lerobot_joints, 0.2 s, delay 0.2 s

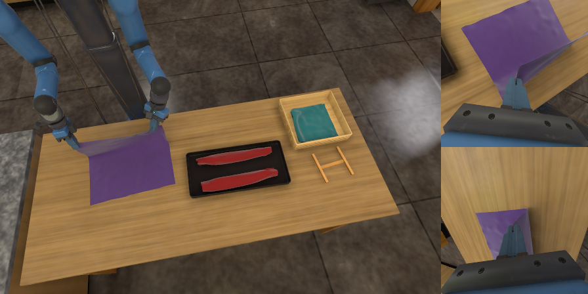R joints -14 -18 127 -3 -91 -80, 375 -156 142, 31 2 -95, -95 -6 -31, 2. L joints 15 -20 125 26 -95 133, 357 189 140, 26 -38 -89, -62 -77 15, 2. Torso joints 799. Base. Camera 991 387 1121, -44 7 -90, 20 98 -2
{"right_j1.pos": -13.8, "right_j2.pos": -18.5, "right_j3.pos": 127.3, "right_j4.pos": -3.0, "right_j5.pos": -91.1, "right_j6.pos": -80.2, "right_grip.pos": 2, "left_j1.pos": 14.9, "left_j2.pos": -20.0, "left_j3.pos": 125.4, "left_j4.pos": 25.9, "left_j5.pos": -95.2, "left_j6.pos": 132.9, "left_grip.pos": 2, "t1.pos": 798.8, "forward.pos": 0.0, "left.pos": 0.0, "turn_left.pos": 0.0}

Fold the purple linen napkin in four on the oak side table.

{"right_j1.pos": -11.7, "right_j2.pos": -9.9, "right_j3.pos": 120.8, "right_j4.pos": -2.0, "right_j5.pos": -95.1, "right_j6.pos": -83.4, "right_grip.pos": 0, "left_j1.pos": 15.2, "left_j2.pos": -13.6, "left_j3.pos": 120.4, "left_j4.pos": 27.2, "left_j5.pos": -95.9, "left_j6.pos": 142.4, "left_grip.pos": 2, "t1.pos": 798.8, "forward.pos": -0.1, "left.pos": -0.2, "turn_left.pos": 0.0}
